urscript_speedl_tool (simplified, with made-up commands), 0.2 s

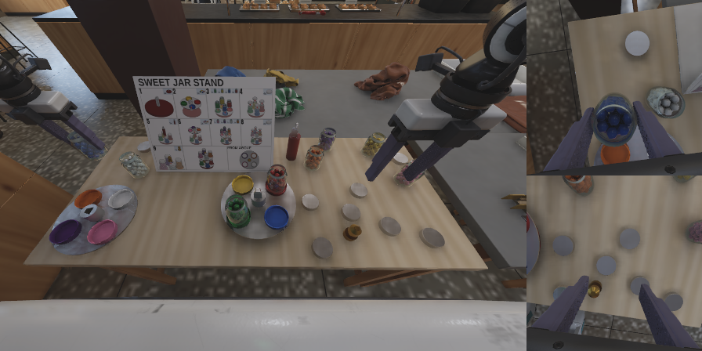R 285 311 240, 0 100 0, 100 0 1, 76. L -537 372 401, 0 99 12, 100 0 0, 57. Base. Head 0 53. Camera 499, 0 80 60, 100 0 0

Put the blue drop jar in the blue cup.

right: speedl(in_tool([0.000, 0.000, 0.000, 0.00, 0.00, 0.00]), a=5)
right: rq_move(103)
left: speedl(in_tool([-0.048, 0.200, -0.178, 0.00, 0.00, 0.00]), a=5)
left: rq_move(162)
set_base([0.000, 0.000, 0.00])
set_head([0.00, 0.00])
